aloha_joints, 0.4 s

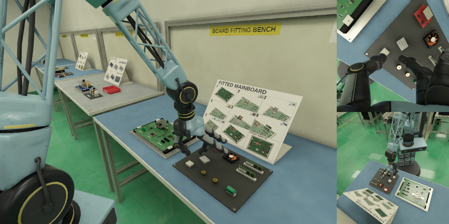R joints 8 15 -25 133 19 21 30, 503 -267 76, 20 -12 -97, 17 -97 16, 30, tips 0 -28 176, 30 122 159, 0 25 178, -30 123 159. Torso joints 447. Base. Camera -105 -378 527, 86 30 -41, 31 -95 -5
[0.145, 0.264, -0.440, 2.314, 0.328, 0.367, 0.531, 0.19, 0.000, -0.028, 0.176, 0.030, 0.122, 0.159, 0.000, 0.025, 0.178, -0.030, 0.123, 0.159, 0.447, 0.000, 0.000, 0.000]

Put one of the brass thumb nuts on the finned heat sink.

[0.207, 0.310, -0.464, 2.260, 0.252, 0.498, 0.431, 0.20, 0.000, -0.028, 0.176, 0.030, 0.126, 0.156, 0.000, 0.025, 0.178, -0.030, 0.125, 0.157, 0.447, 0.000, 0.000, 0.000]
